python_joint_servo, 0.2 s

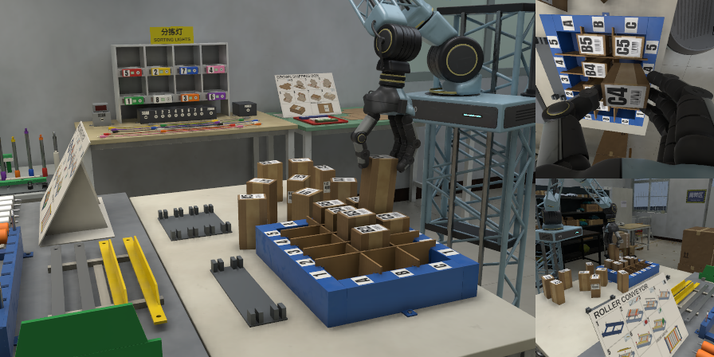R joints 37 45 70 131 -70 50 -82, 542 142 249, 12 -4 -99, -94 30 -12, 69, tips 0 -46 176, 30 44 178, 0 46 178, -30 39 177. Torso joints 586. Camera 1575 1032 548, -59 -77 -25, -79 61 -2
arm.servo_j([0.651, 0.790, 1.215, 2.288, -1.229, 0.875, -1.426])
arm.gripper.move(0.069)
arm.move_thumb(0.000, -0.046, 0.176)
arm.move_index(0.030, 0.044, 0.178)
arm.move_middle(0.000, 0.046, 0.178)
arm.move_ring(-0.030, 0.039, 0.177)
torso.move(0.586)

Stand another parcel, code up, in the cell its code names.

arm.servo_j([0.581, 0.848, 1.111, 2.301, -1.359, 0.832, -1.327])
arm.gripper.move(0.054)
arm.move_thumb(0.000, -0.037, 0.175)
arm.move_index(0.030, 0.038, 0.177)
arm.move_middle(0.000, 0.038, 0.177)
arm.move_ring(-0.030, 0.039, 0.178)
